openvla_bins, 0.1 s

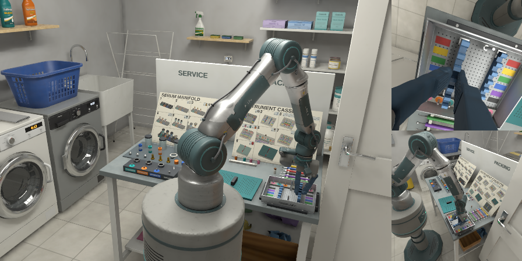R 431 255 1390, -2 93 37, -94 -15 32, 11. Base. Camera 786, 2 -93 -37

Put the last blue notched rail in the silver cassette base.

127 131 129 125 129 126 23 128 128 128
